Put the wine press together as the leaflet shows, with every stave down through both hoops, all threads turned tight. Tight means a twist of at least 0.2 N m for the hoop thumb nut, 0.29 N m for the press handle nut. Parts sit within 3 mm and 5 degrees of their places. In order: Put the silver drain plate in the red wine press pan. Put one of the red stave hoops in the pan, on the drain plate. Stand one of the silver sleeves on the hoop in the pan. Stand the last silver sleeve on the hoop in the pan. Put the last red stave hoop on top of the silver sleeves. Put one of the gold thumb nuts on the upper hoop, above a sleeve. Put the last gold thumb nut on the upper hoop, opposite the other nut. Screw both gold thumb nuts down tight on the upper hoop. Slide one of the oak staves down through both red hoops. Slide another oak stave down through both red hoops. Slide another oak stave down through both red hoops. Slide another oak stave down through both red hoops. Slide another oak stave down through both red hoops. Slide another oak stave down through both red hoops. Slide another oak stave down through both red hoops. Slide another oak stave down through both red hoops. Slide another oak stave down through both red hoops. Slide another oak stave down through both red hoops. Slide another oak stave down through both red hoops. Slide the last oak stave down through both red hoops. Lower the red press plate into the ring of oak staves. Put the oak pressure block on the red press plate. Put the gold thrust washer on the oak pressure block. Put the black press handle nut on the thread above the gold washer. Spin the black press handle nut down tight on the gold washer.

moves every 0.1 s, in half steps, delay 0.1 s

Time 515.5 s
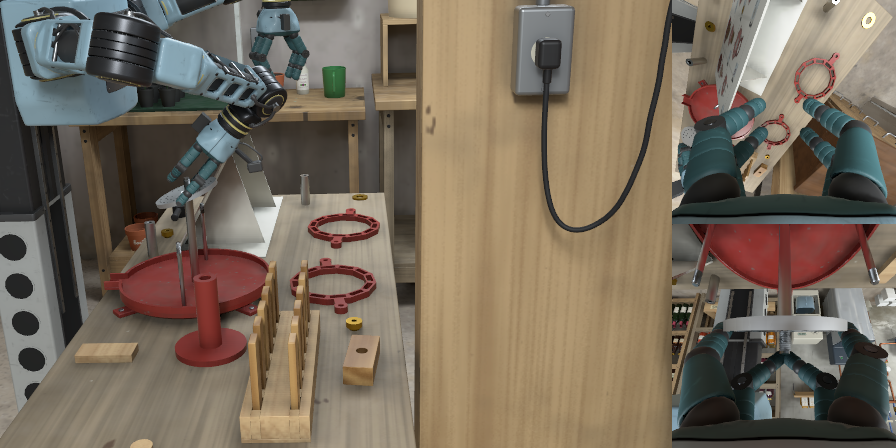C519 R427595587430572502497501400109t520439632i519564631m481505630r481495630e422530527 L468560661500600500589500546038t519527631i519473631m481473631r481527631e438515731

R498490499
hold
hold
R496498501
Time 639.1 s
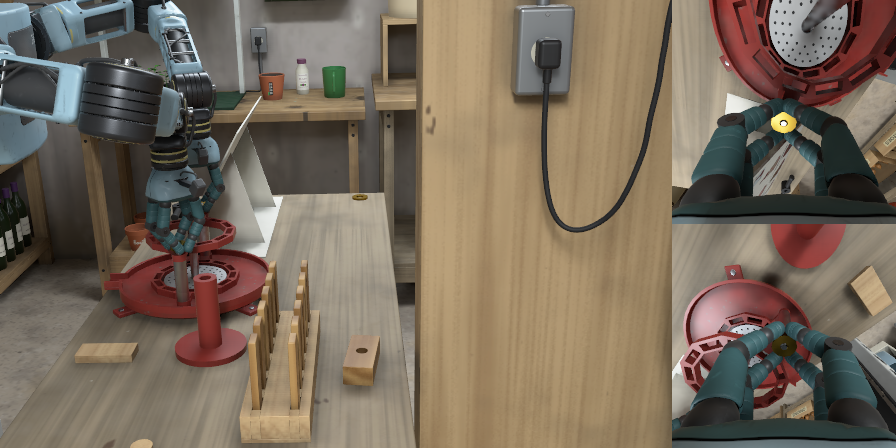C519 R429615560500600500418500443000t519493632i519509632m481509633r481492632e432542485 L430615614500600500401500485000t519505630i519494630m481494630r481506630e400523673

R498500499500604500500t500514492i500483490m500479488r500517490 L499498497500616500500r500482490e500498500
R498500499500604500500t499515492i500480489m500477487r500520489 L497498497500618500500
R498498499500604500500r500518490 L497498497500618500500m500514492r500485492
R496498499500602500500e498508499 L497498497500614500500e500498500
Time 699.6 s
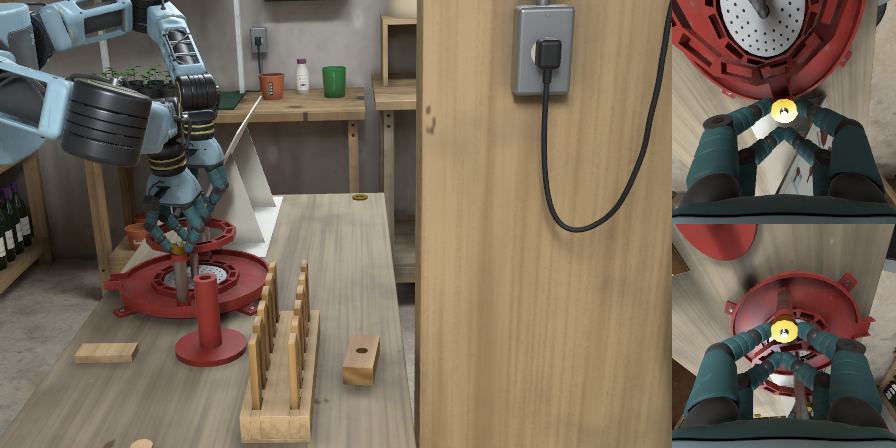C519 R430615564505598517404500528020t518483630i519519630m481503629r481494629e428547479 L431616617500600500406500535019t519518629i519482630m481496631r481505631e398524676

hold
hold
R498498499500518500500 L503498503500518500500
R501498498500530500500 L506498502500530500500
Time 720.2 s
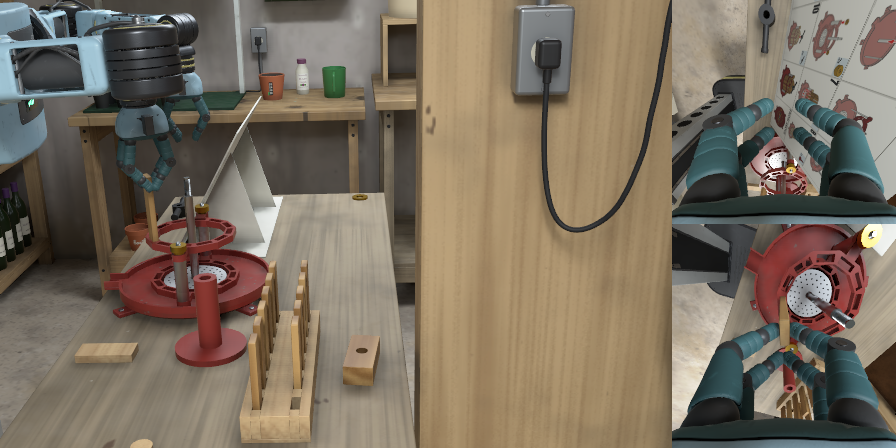C519 R416592573502600502588497547004t518490631i519511631m481504631r481494630e437531499 L415592668500600500599500517021t518519631i519482631m481481631r481519631e345534698

hold
R496522499
R496546499
R496566499e504528506
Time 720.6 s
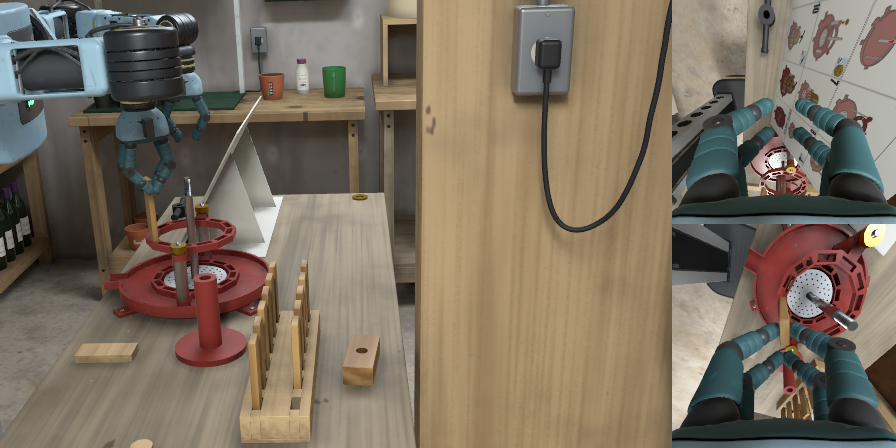C519 R416595574502600502588497547004t518490631i519511631m481504631r481494630e437533500 L415592668500600500599500517021t518519631i519482631m481481631r481519631e345534698

R499572497e501528504
R499566497
R499554497
R497534497
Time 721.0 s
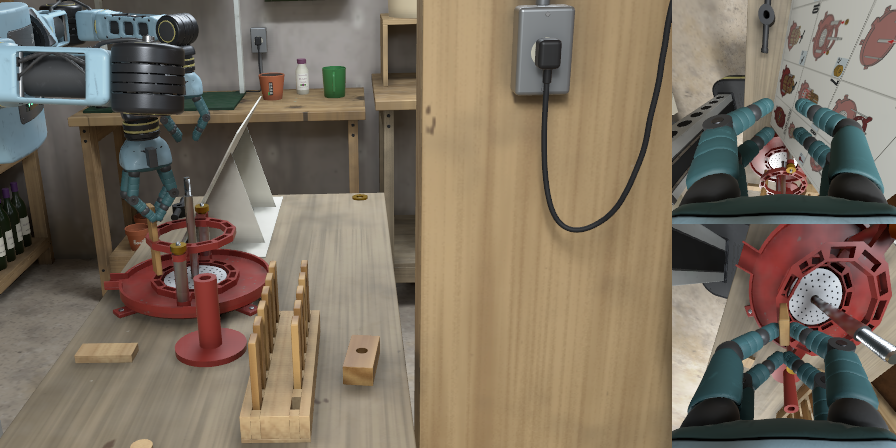C519 R416607574502600501588497547004t518490631i519511631m481504631r481494630e437538501 L415592668500600500599500517021t518519631i519482631m481481631r481519631e345534698

hold
hold
hold
R498506499
R498516499
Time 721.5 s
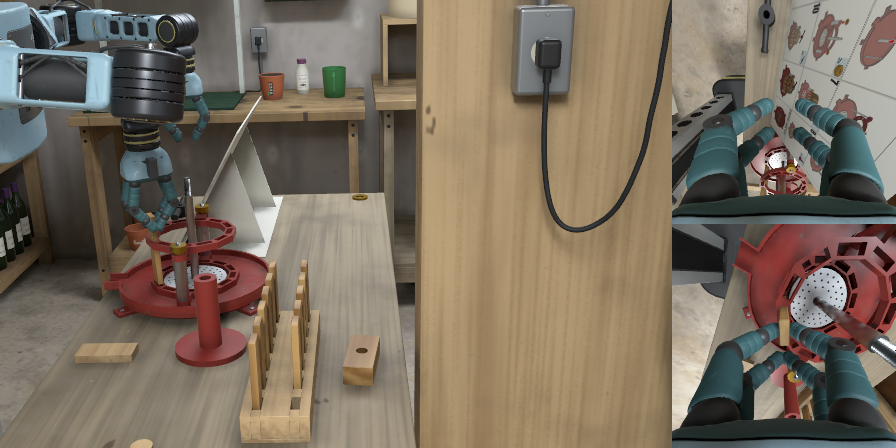C519 R416610574502600502588497547004t518490631i519511631m481504631r481494630e437540501 L415592668500600500599500517021t518519631i519482631m481481631r481519631e345534698

R498522499
R499522497
R497516497
hold
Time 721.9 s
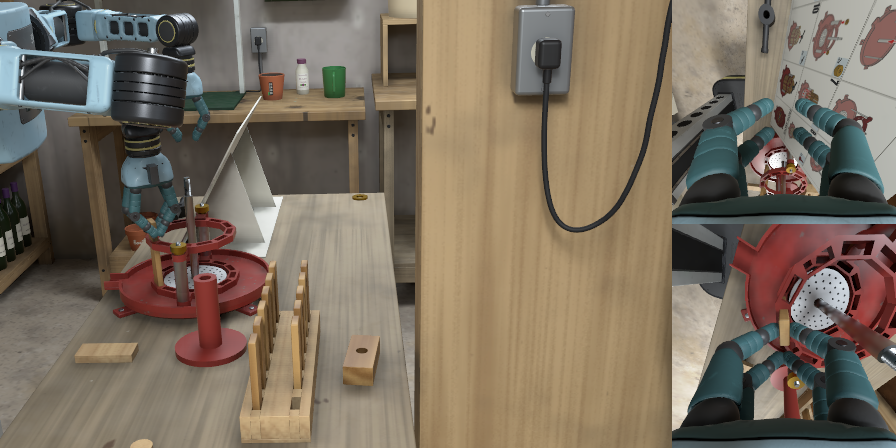C519 R416613574502600502588497547004t518490631i519511631m481504631r481494630e437542502 L415592668500600500599500517021t518519631i519482631m481481631r481519631e345534698

hold
R499502497
hold
Rt500509496i500483492m500485492r500514493
Rt500503499i500494498m500495498r500505498
Rt500499500i500501500m500501500r500499500
Rt500497500i500503500m500503500r500497500
Rt500495500i500505500m500505500r500495500
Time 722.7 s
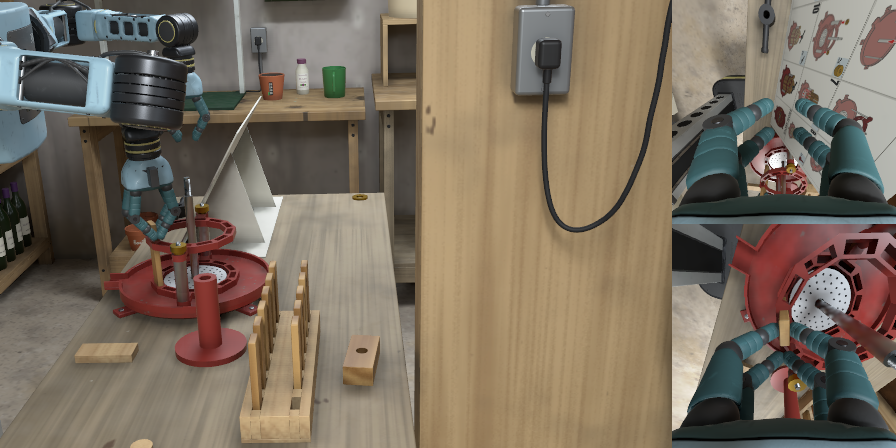C519 R416614574502600502588497547007t518489631i519512631m481506631r481492631e437542501 L415592668500600500599500517021t518519631i519482631m481481631r481519631e345534698

R499500497t500493500i500507500m500510500r500492500
Rt500495500
Rt500498500i500501500m500507500
R499496497i500499500m500504500r500497500
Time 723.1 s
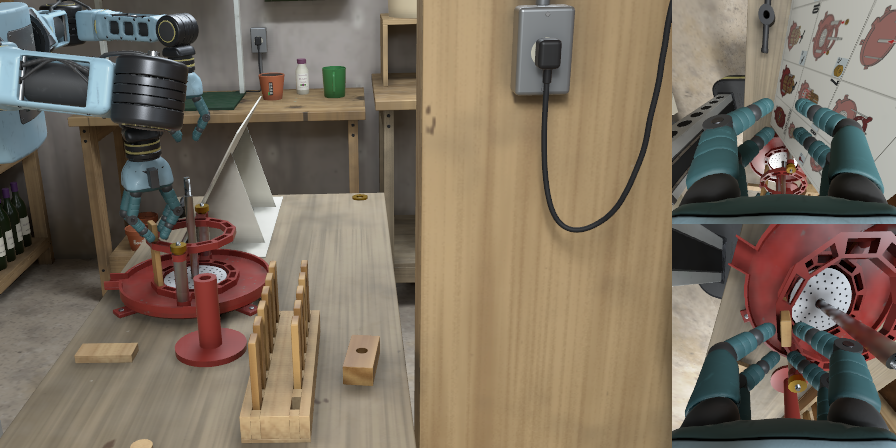C519 R416614574502600502588497547020t518483631i519519631m481514631r481485631e437542502 L415592668500600500599500517021t518519631i519482631m481481631r481519631e345534698

R499480497
R501462490t500499500i500501500m500502500r500498500
R517452464500504500500i500501500
R537452432500508500500
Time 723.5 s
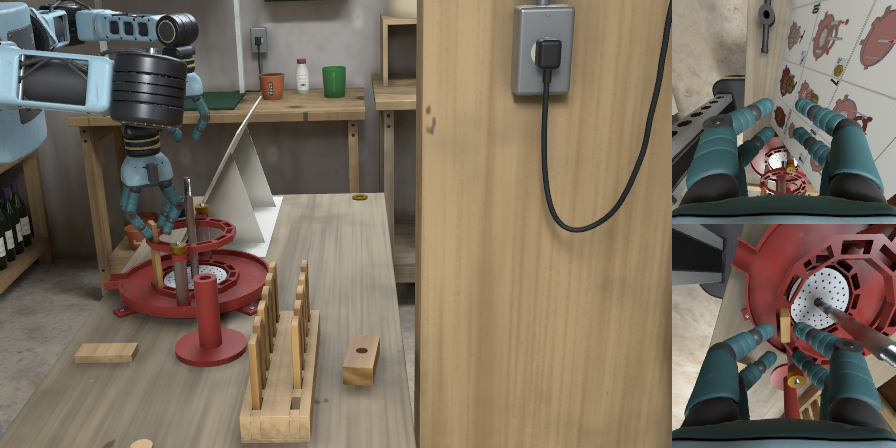C519 R416610573502600502588497547019t518483631i519518631m481517631r481483631e436539498 L415592668500600500599500517021t518519631i519482631m481481631r481519631e345534698

R553452409499512502500
R560454396499514502500e452468383 Le502500501
R562456390497514501500e441470386
R563462387498514499500
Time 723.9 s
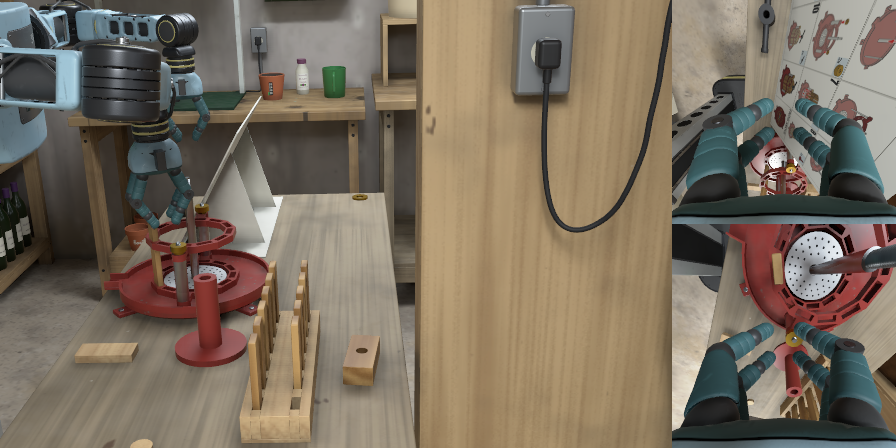C519 R426601557502600502592497540020t518482631i519518631m481518631r481482631e428534478 L415592668500600500599500517021t518519631i519482631m481481631r481519631e345534698

R562468384498516499500
R559476381497518501500
R558482378497518501500
R557488376497518501500
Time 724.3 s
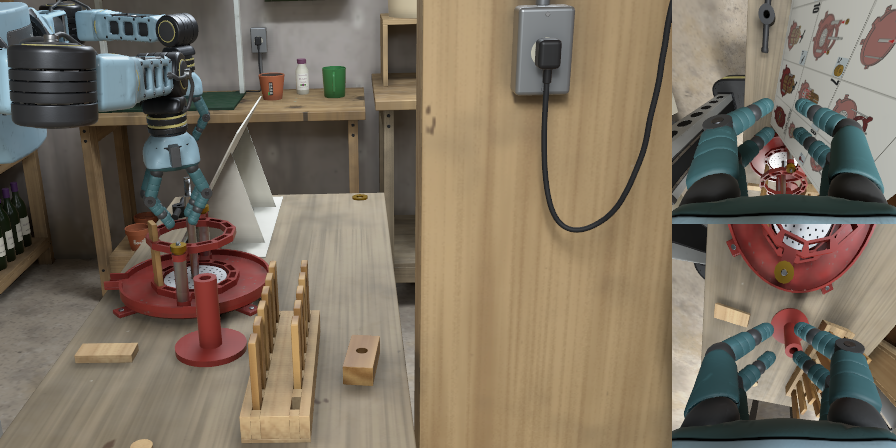C519 R437596537502600502595498531020t518482631i519518631m481518631r481482631e413533461 L415592668500600500599500517021t518519631i519482631m481481631r481519631e345534698

R557490376497518501500
R555492375497520501500
R554492377497520501500
R555496375496520499500
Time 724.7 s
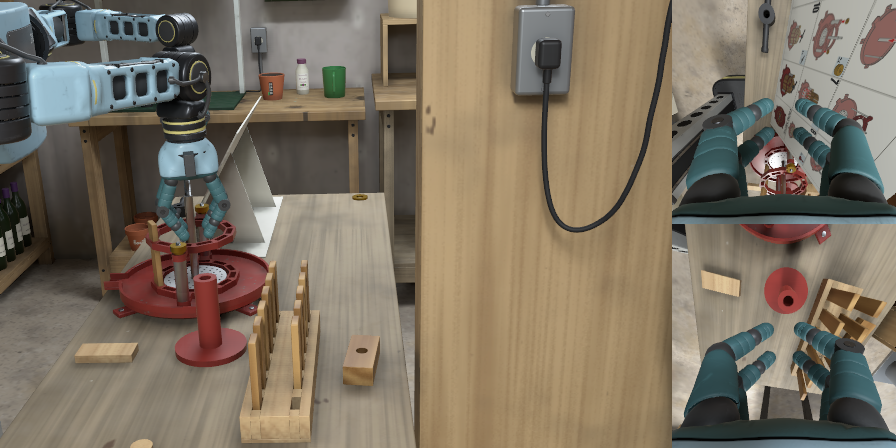C519 R447594515501600502598499520020t518482631i519518631m481518631r481482631e400535452 L415592668500600500599500517021t518519631i519482631m481481631r481519631e345534698

R555502375496518499500
R554512377498516499500
R554522377497516501500
R551532378497516501500
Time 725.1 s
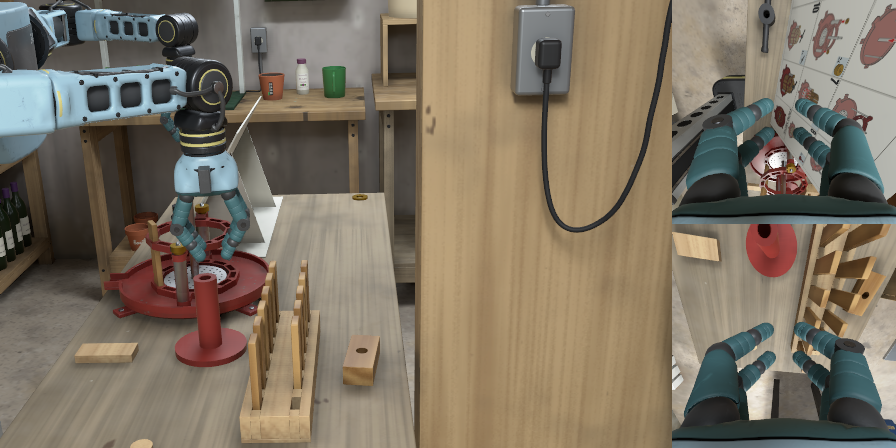C519 R457595494501600502600499509020t518482631i519518631m481518631r481482631e393535449 L415592668500600500599500517021t518519631i519482631m481481631r481519631e345534698

R551542380498516499500
R548548388496514499500
R539554408496510499500
R527556435496508499500
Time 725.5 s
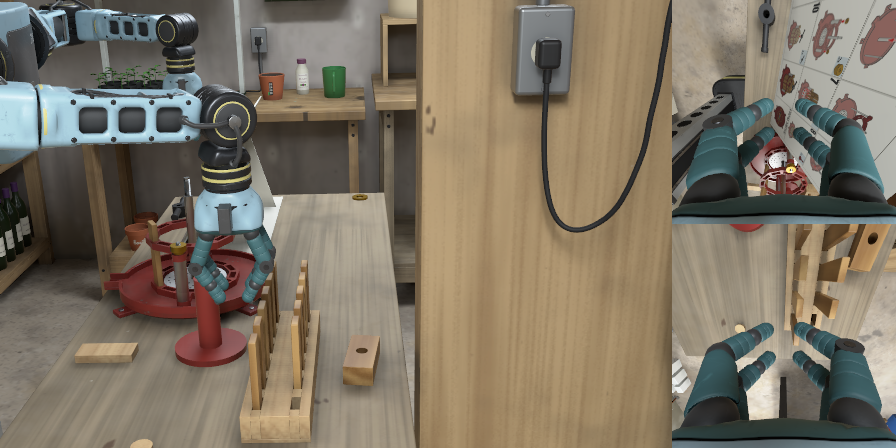C519 R466602473500600501600500500020t518482631i519518631m481518631r481482631e394536449 L415591668500600500599500517021t518519631i519482631m481481631r481519631e345534698

R515540463
R505520485
hold
hold
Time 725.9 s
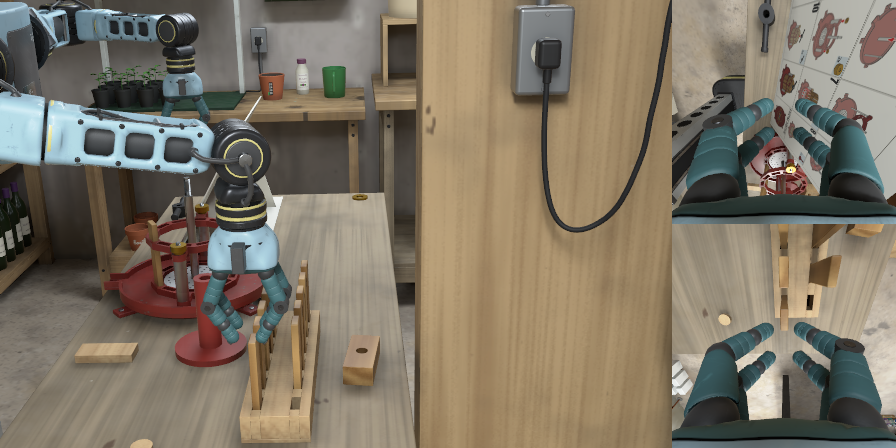C519 R469609467500600500600500497020t518482631i519518631m481518631r481482631e396537450 L415592668500600500599500517021t518519631i519482631m481481631r481519631e345534698

hold
hold
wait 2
R499498504
hold
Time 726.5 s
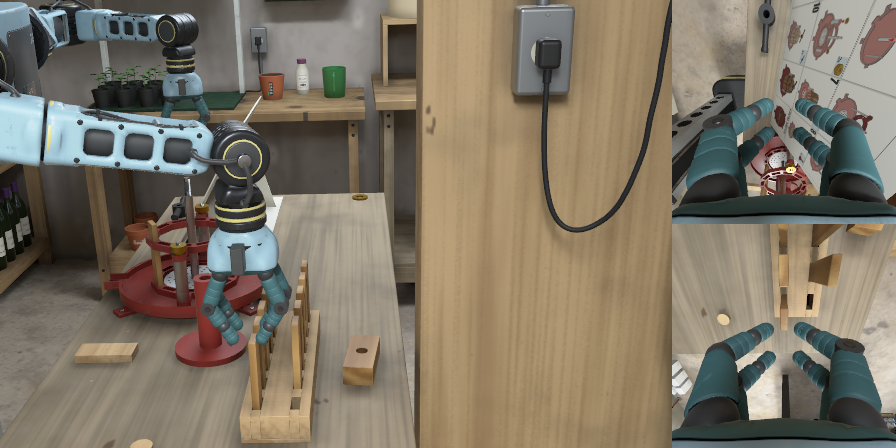C519 R469609467500600500600500497020t518482631i519518631m481518631r481482631e396537450 L415592668500600500599500517021t518519631i519482631m481481631r481519631e345534698

hold
hold
hold
R498516499
R499534502
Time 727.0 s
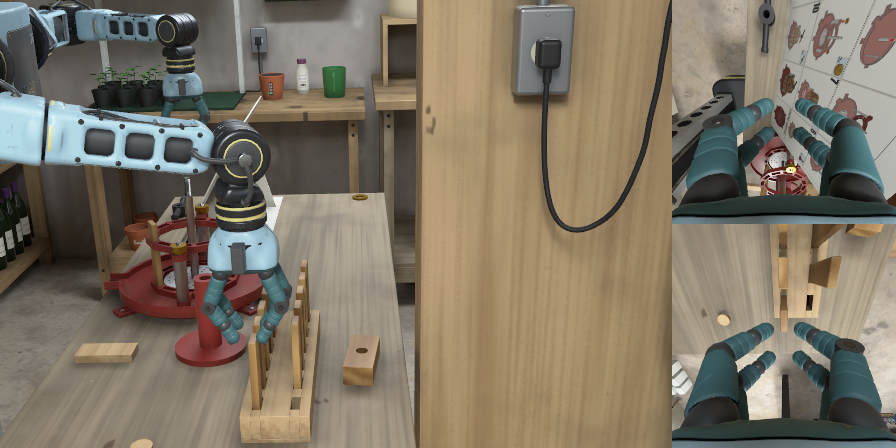C519 R469609467500600500600500497020t518482631i519518631m481518631r481482631e396537450 L415592668500600500599500517021t518519631i519482631m481481631r481519631e345534698

R499544502
R497540501
R497526501
hold
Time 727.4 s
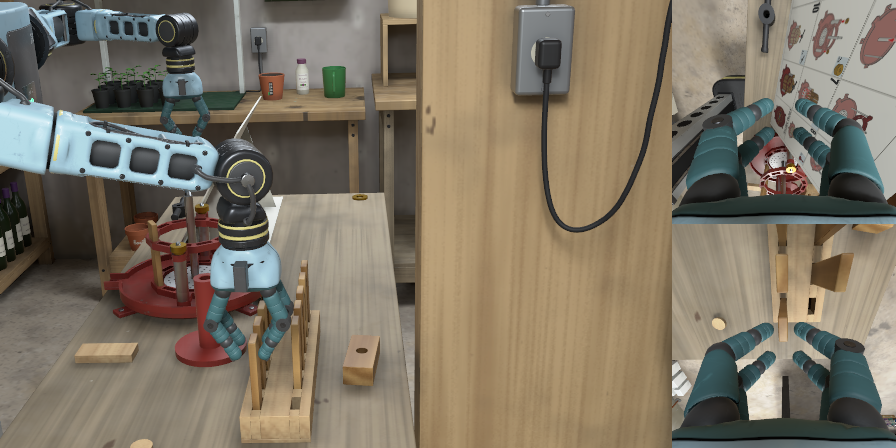C519 R469616467500600500600500497020t518482631i519518631m481518631r481482631e398539451 L415592668500600500599500517021t518519631i519482631m481481631r481519631e345534698

R498502499
Rt500504500i500495500m500495500r500505500
hold
Rt500504500m500495500
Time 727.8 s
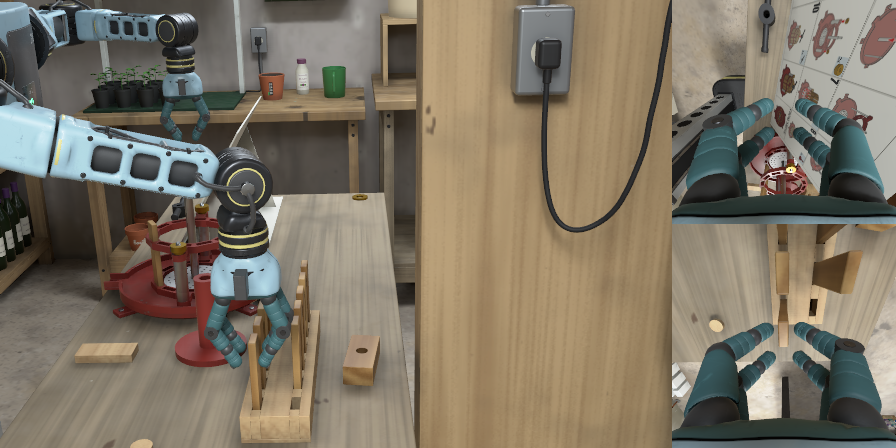C519 R469617467500600500600500497017t518483631i519517631m481516631r481484631e398539451 L415592668500600500599500517021t518519631i519482631m481481631r481519631e345534698

Rt500504500i500495500m500495500r500505500
Rt500504500i500495500m500495500r500505500
Rt500504500m500495500
Rt500499500i500501500m500495500r500505500
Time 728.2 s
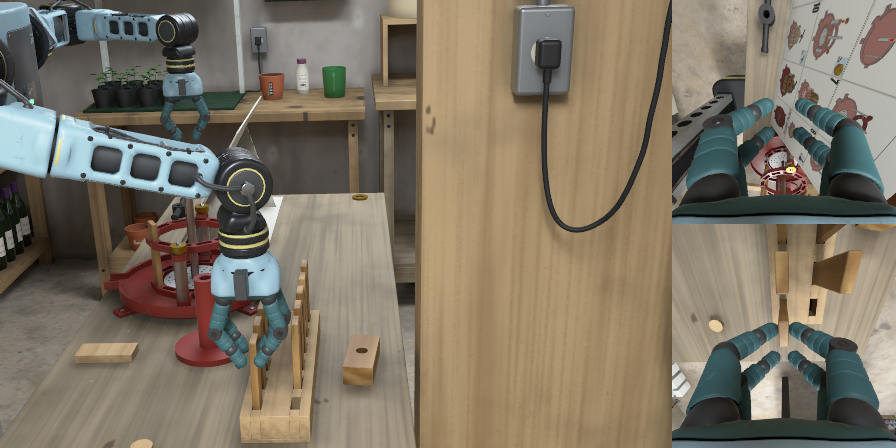C519 R469617467500600500600500497008t518488631i519512631m481510631r481489631e398539451 L415592668500600500599500517021t518519631i519482631m481481631r481519631e345534698

Rt500499500i500501500m500495500r500505500
Rm500496500
Rt500504499i500493498m500496498r500504498
Rt500510497i500485494m500488494r500511494
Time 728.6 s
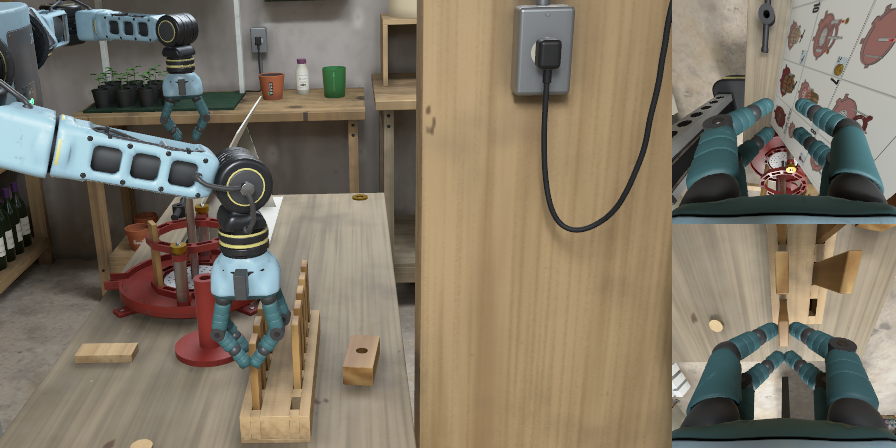C519 R469617467500600500600500497009t518487631i519512631m481507632r481493631e398539451 L415592668500600500599500517021t518519631i519482631m481481631r481519631e345534698

Rt500514494i500478490m500481489r500518489
Rt500514493i500479489m500481488r500519489
Ri500479489m500481489
Rt500513494
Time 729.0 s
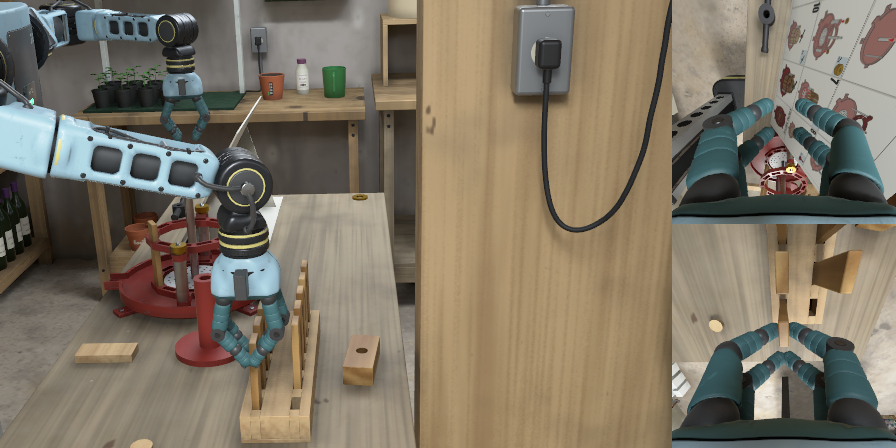C519 R469617467500600500600500497004t518490630i519510631m481505630r481495630e398539451 L415592668500600500599500517021t518519631i519482631m481481631r481519631e345534698

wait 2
R497482501
R497462501
R497434501500498500500
R498414499500494500500
R500394500500488500500
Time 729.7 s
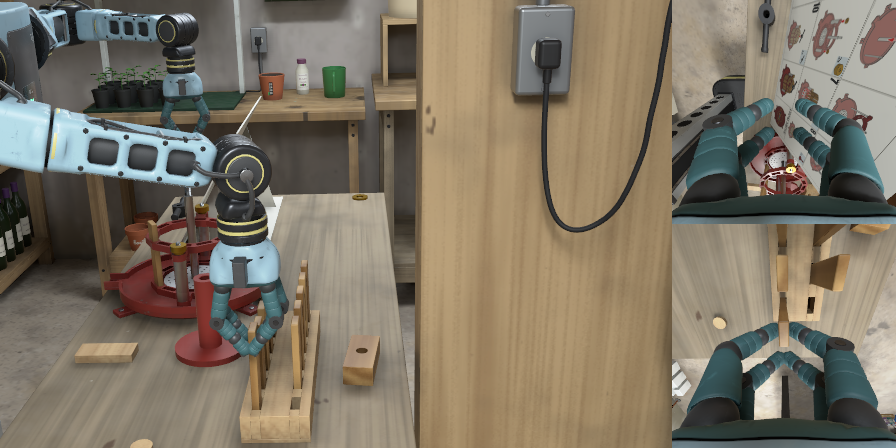C519 R469609467501600500600499498004t518490630i519510631m481505630r481495630e395537450 L415592668500600500599500517021t518519631i519482631m481481631r481519631e345534698

R500380500500482500500
R501374504500480500500
R497372509501478503500
R487380530501476503500
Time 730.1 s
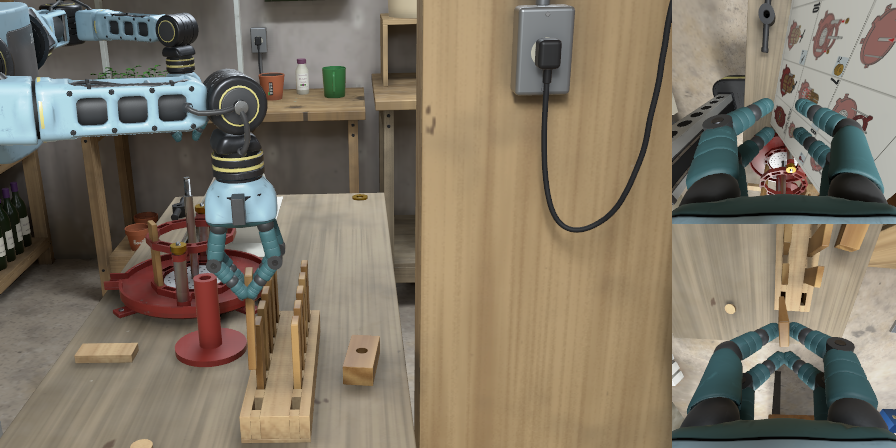C519 R469588467501600500600499508004t518490630i519510631m481505630r481495630e394535449 L415592668500600500599500517021t518519631i519482631m481481631r481519631e345534698

R478394551499474502500
R464424578499472502500
R454452600499472502500
R447478613499472502500
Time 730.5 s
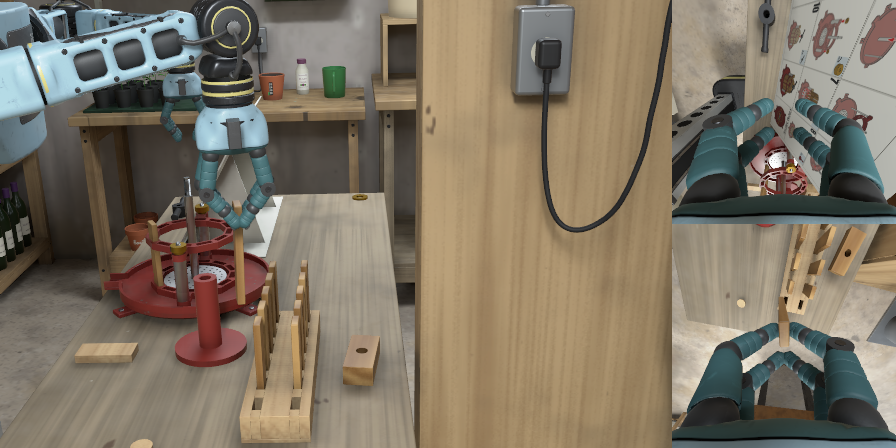C519 R465571477501600500597499524004t518490630i519510631m481505630r481495630e395533450 L415592668500600500599500517021t518519631i519482631m481481631r481519631e345534698

R446492617500470500500
R445498619502470501500e519490511
R445500619501468503500
R445500620503468503500
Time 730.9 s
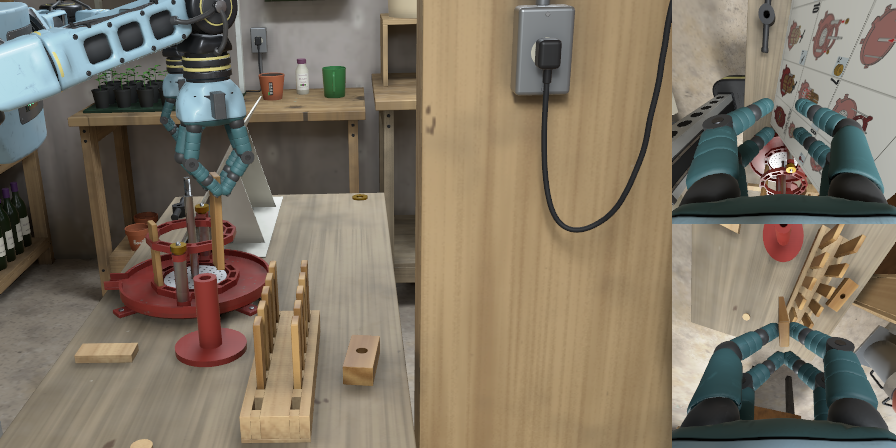C519 R456569498501600499591499541004t518490630i519510631m481505630r481495630e399532451 L415591668500600500599500517021t518519631i519482631m481481631r481519631e345534698

R443502620501468503500
R443500620502468501500
R444500618502470501500e558480540
R445500619504470501500e565480550
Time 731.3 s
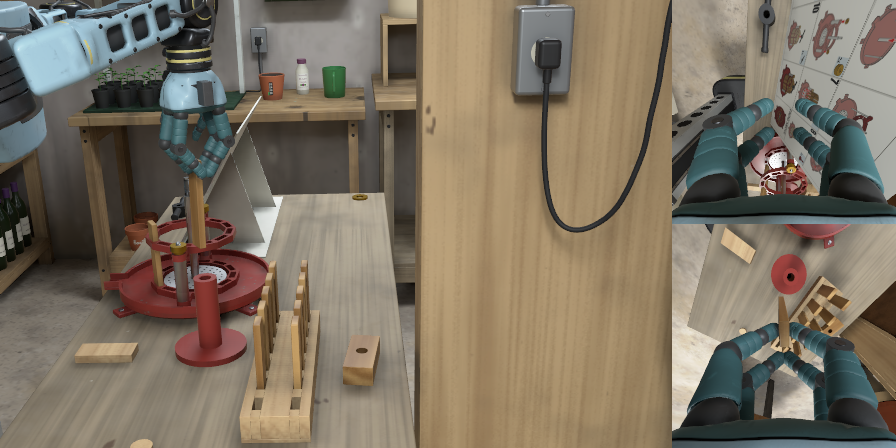C519 R447570519501600499581500558004t518490630i519510631m481505630r481495630e408530457 L415592668500600500599500517021t518519631i519482631m481481631r481519631e345534698

R444500618503470503500e570478561
R443500620501472503500
R443500620502474501500
R444502618502474501500
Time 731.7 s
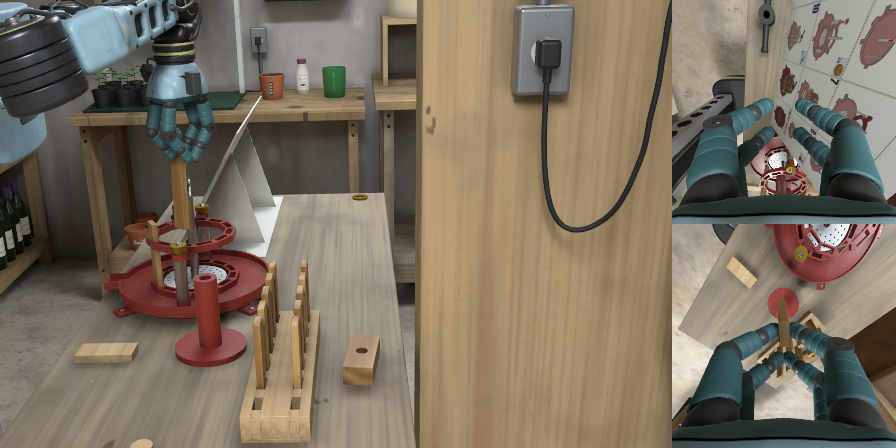C519 R438570540501600499570500572004t518490630i519510631m481505630r481495630e421526469 L415592668500600500599500517021t518519631i519482631m481481631r481519631e345534698

R442504617504476501500
R442514615504476501500
R445528608502478501500e550494605
R459546579502482501500e534506578
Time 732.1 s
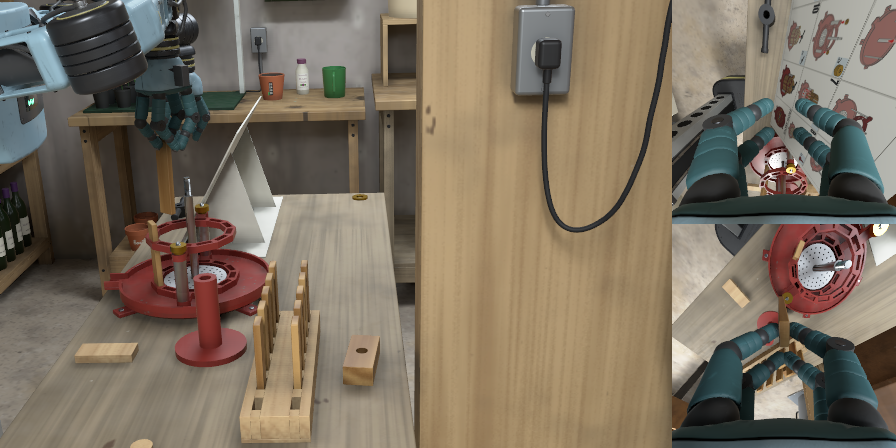C519 R428571561501600499558500581004t518490630i519510631m481505630r481495630e432524487 L415592668500600500599500517021t518519631i519482631m481481631r481519631e345534698

R475558546502488501500e519516547
R487544519
R494524504504496501500
R496506499
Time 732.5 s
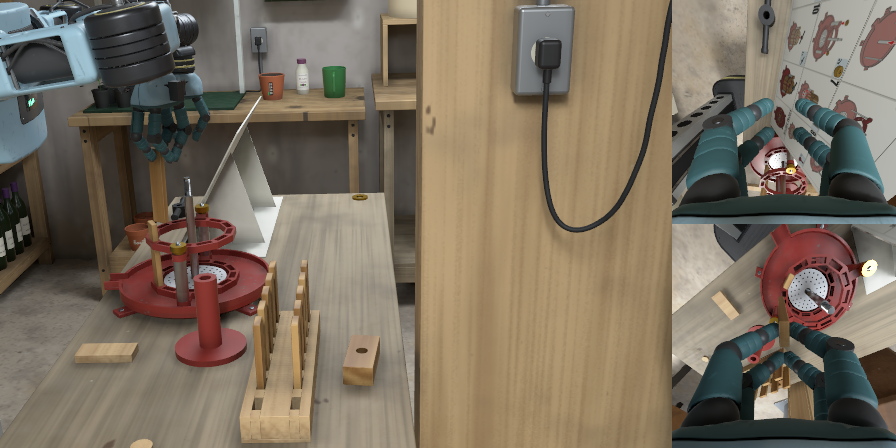C519 R424579569501600499553500585004t518490630i519510631m481505630r481495630e435526494 L415592668500600500599500517021t518519631i519482631m481481631r481519631e345534698

hold
hold
hold
hold
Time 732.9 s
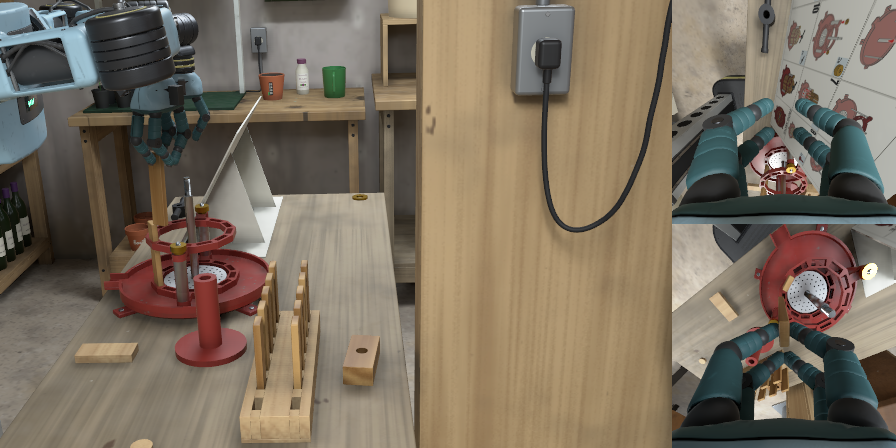C519 R424580569500600500552500585004t518490630i519510631m481505630r481495630e435526493 L415592668500600500599500517021t518519631i519482631m481481631r481519631e345534698

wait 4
R498500495
hold
hold
hold
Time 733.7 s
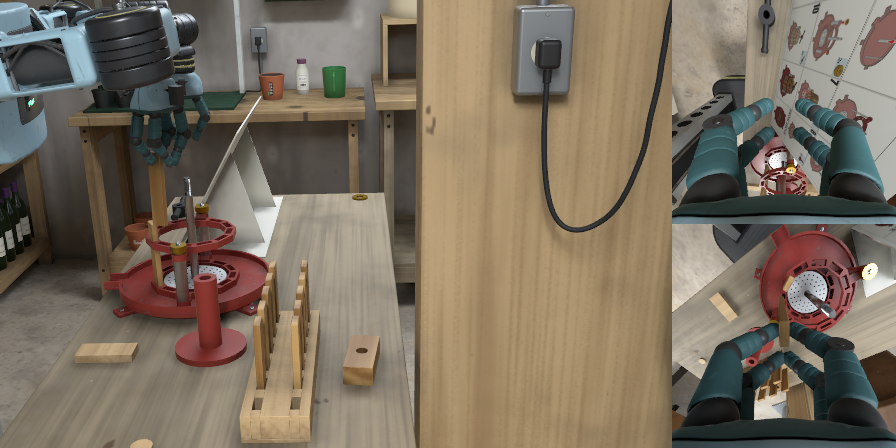C519 R424580569500600500552499585004t518490630i519510631m481505630r481495630e434526493 L415592668500600500599500517021t518519631i519482631m481481631r481519631e345534698

hold
R498516495503500497500
R496532494506502494500
R498544495t500512495i500478488
R498542495505500498500
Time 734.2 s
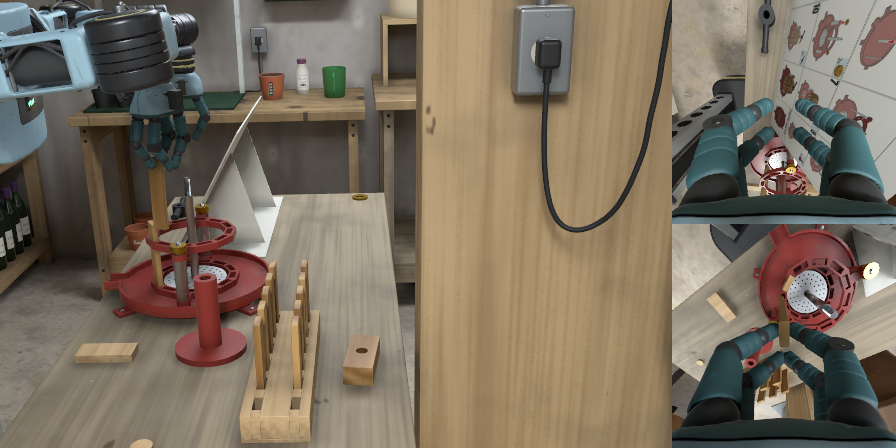C519 R424583569503600502552497585004t518490630i519510631m481505630r481495630e434529492 L415592668500600500599500517021t518519631i519482631m481481631r481519631e345534698

R499536496
R499528497
R497522497
R496518499
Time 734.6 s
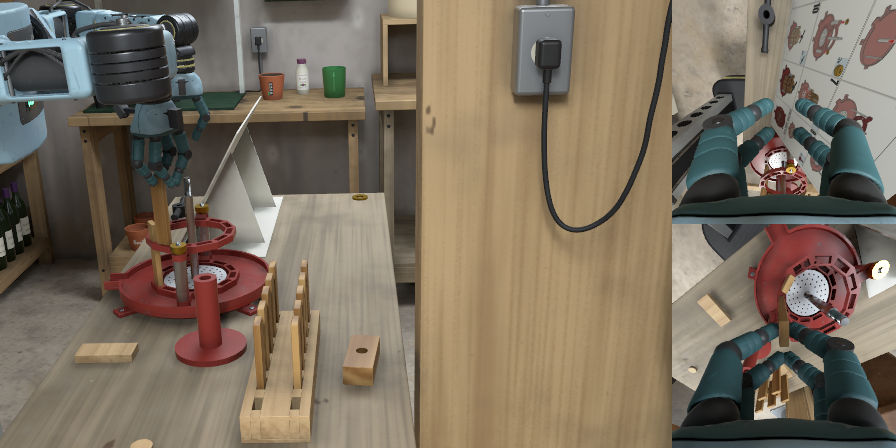C519 R424590569503600504552495585004t518490630i519510631m481505630r481495630e434532491 L415592668500600500599500517021t518519631i519482631m481481631r481519631e345534698

R496512499
R499506497
R499502497
hold
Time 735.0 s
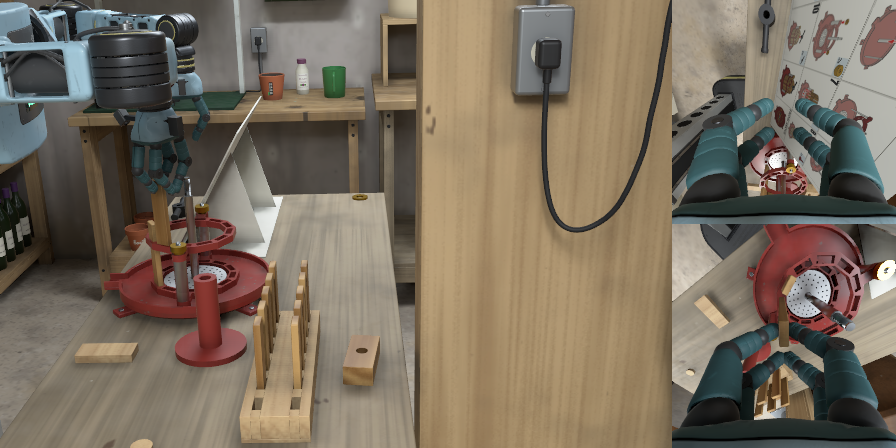C519 R424592569503600504552495585004t518490630i519510631m481505630r481495630e434532491 L415592668500600500599500517021t518519631i519482631m481481631r481519631e345534698

hold
hold
R499502497
R498520499
R500542500
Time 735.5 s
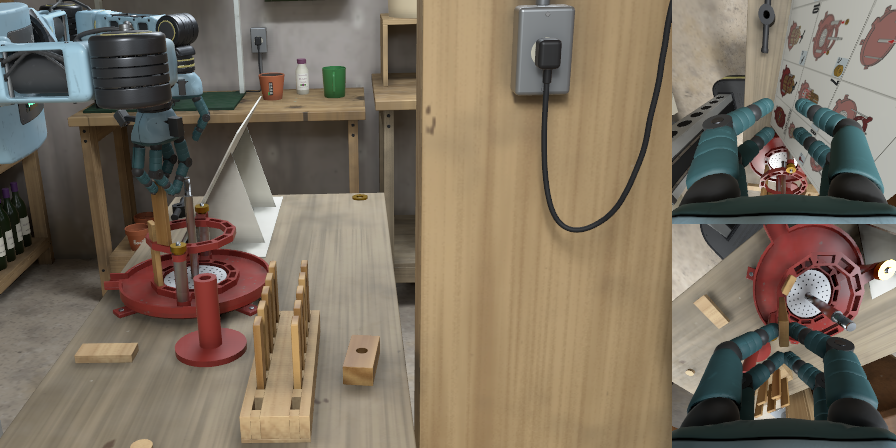C519 R424593569503600504552495585004t518490630i519510631m481505630r481495630e434533491 L415592668500600500599500517021t518519631i519482631m481481631r481519631e345534698

R499562502
R498570499
R498564499e501526509
R497552497e500520506
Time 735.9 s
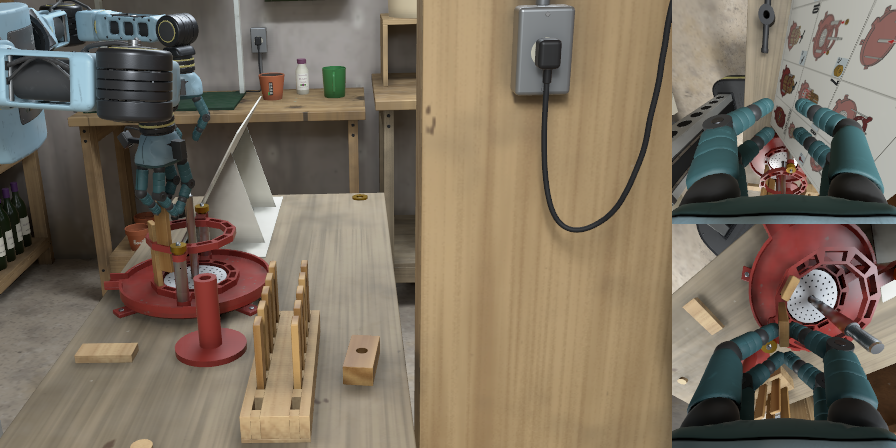C519 R424605569503600504552496585004t518490630i519510631m481505630r481495630e435539492 L415592668500600500599500517021t518519631i519482631m481481631r481519631e345534698

R497532497e500510500
hold
hold
hold
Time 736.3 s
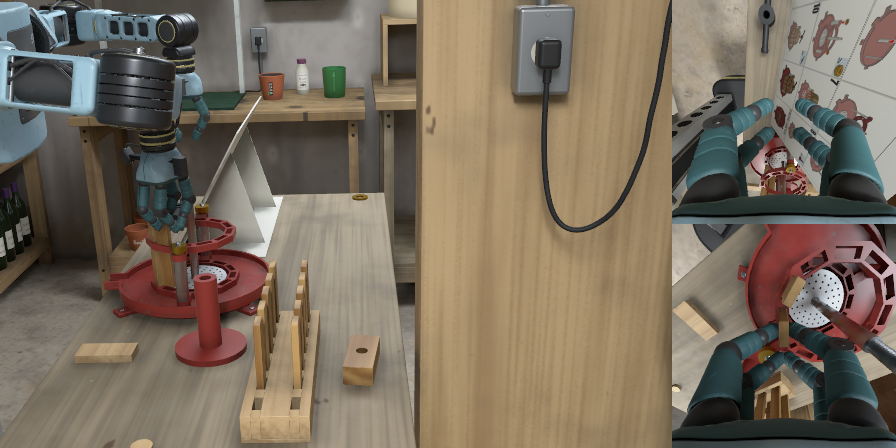C519 R424609569503600504552495585004t518490630i519510631m481505630r481495630e435540493 L415592668500600500599500517021t518519631i519482631m481481631r481519631e345534698

hold
R499500497
R499508497
R501518498
R501524498
R499522497
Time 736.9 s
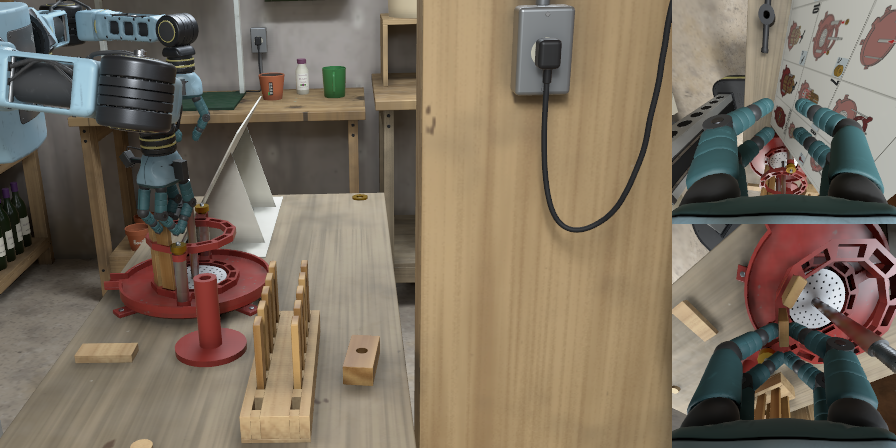C519 R424612569503600504552495585004t518490630i519510631m481505630r481495630e435541493 L415592668500600500599500517021t518519631i519482631m481481631r481519631e345534698

R499514497
hold
hold
hold
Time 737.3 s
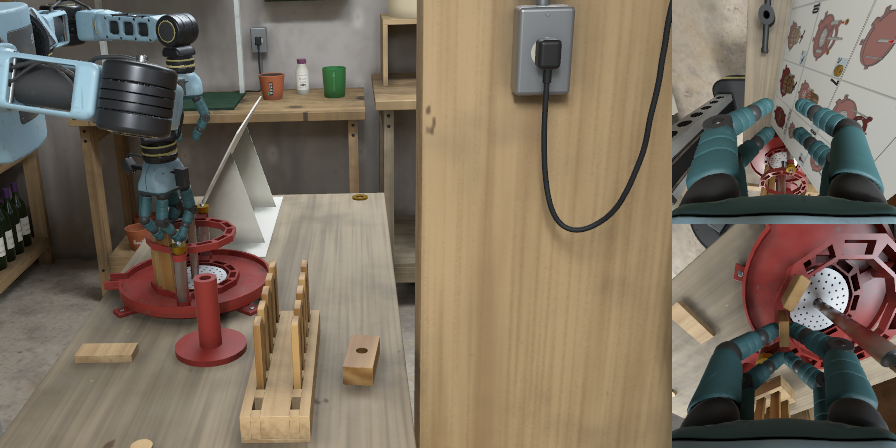C519 R424613569503600504552495585007t518488631i519511631m481507631r481493631e435542493 L415592668500600500599500517021t518519631i519482631m481481631r481519631e345534698

Rt500509496i500483492m500486493r500514493
Rt500503499i500494498m500495498r500505498
Rt500499500i500501500m500501500r500499500
Rt500497500i500503500m500503500r500497500
Rt500495500i500505500m500505500r500495500
Rt500493500i500506499m500509500r500492500
Rt500496500r500492500
Rt500499500i500502500r500493501
R497498497m500504500r500492501
